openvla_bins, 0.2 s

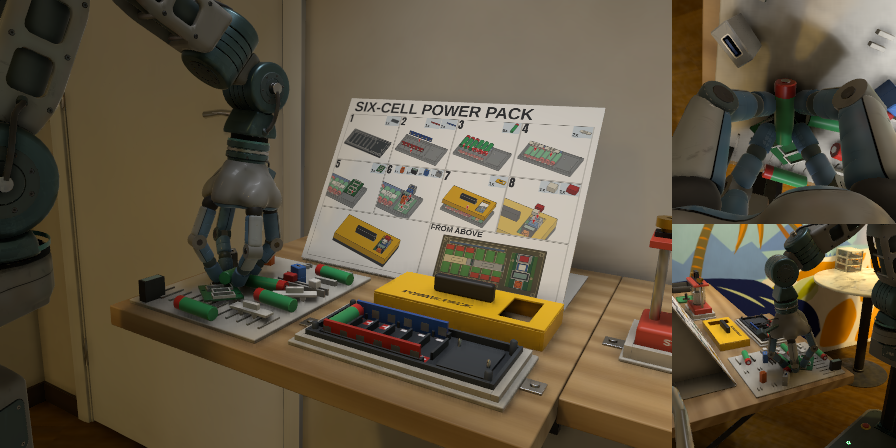R -148 67 837, -14 98 13, 52 19 -83, 25, tips 0 -22 157, 24 0 156, 0 22 157, -23 0 157. Base. Camera 1095, 2 -97 -24

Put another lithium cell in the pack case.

128 127 128 128 128 128 16 128 128 128 128 128 128 128 128 128 128 128 128 128 128 128
